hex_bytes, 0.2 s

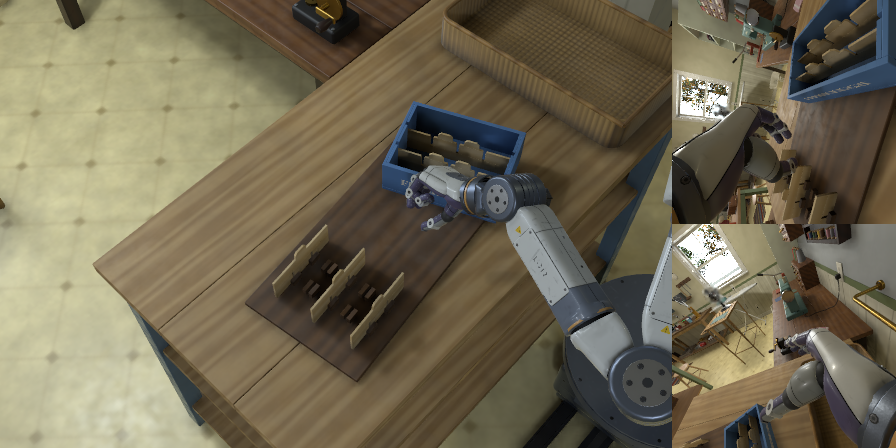R 357 901 1192, -81 46 -35, -38 4 93, 96, tips 15 -12 123, 21 106 124, 4 106 125, -13 107 122, -28 104 102. L 94 1149 783, -52 85 -8, 32 10 -94, 30, tips 15 -24 124, 24 -69 125, 6 -70 125, -10 -40 66, -21 -39 59. Base. Camera 1281, -4 83 55, 100 5 0

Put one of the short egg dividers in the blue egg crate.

8008008008008008000008008008008008008008008008008008008008008008006AE9388AD72181D686AFD800800800800800800800800800800800800800800800800800800
